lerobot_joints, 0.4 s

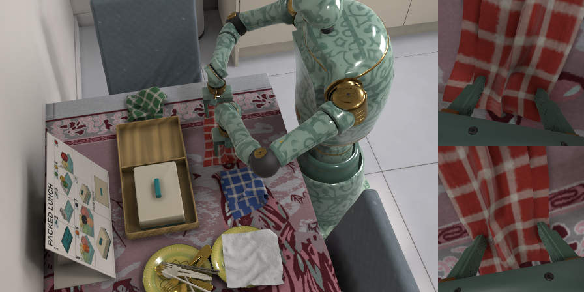R joints 61 34 -69 110 97 -112 -160, 436 -120 15, -1 9 -100, 100 -9 -2, 77. L joints 88 25 -102 105 -135 91 145, 436 71 14, 0 0 -100, -100 3 0, 75. Torso joints 249. Base. Camera 675 1277 1629, -10 -61 -79, -98 19 -1
{"right_j1.pos": 61.0, "right_j2.pos": 34.5, "right_j3.pos": -69.5, "right_j4.pos": 110.1, "right_j5.pos": 96.6, "right_j6.pos": -111.8, "right_j7.pos": -160.3, "right_grip.pos": 70, "left_j1.pos": 87.5, "left_j2.pos": 24.5, "left_j3.pos": -101.9, "left_j4.pos": 104.9, "left_j5.pos": -134.6, "left_j6.pos": 91.0, "left_j7.pos": 145.2, "left_grip.pos": 68, "t1.pos": 248.6, "forward.pos": 0.0, "left.pos": 0.0, "turn_left.pos": 0.0}

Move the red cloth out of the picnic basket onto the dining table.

{"right_j1.pos": 61.0, "right_j2.pos": 34.3, "right_j3.pos": -69.3, "right_j4.pos": 109.1, "right_j5.pos": 96.6, "right_j6.pos": -111.6, "right_j7.pos": -161.7, "right_grip.pos": 78, "left_j1.pos": 87.6, "left_j2.pos": 23.9, "left_j3.pos": -102.1, "left_j4.pos": 103.8, "left_j5.pos": -134.4, "left_j6.pos": 91.2, "left_j7.pos": 144.6, "left_grip.pos": 75, "t1.pos": 248.3, "forward.pos": 0.0, "left.pos": -0.2, "turn_left.pos": 0.0}
